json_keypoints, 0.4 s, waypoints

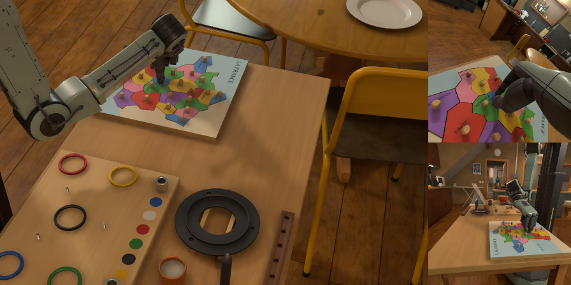R 257 454 36, -3 5 -100, -34 94 5, 0, tips 20 42 148, 22 67 150, 8 54 78, -14 51 69. Base. Camera 715 -782 1019, -17 71 -68, 96 27 4
{"arm": {"points": [259.8, 448.0, 155.4, 260.0, 444.4, 35.0, 253.2, 463.2, 36.1], "thumb": [20.4, 42.1, 148.3], "index": [21.7, 67.3, 150.4], "middle": [8.3, 53.7, 77.8], "ring": [-13.6, 51.1, 69.0]}, "base": [0.0, 0.0, 0.000]}

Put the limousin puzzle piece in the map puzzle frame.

{"arm": {"points": [260.1, 446.8, 155.4, 260.5, 443.1, 35.0, 253.0, 461.7, 36.1], "thumb": [20.3, 41.1, 148.4], "index": [21.8, 68.3, 150.5], "middle": [8.3, 53.2, 77.8], "ring": [-13.5, 51.0, 68.9]}}
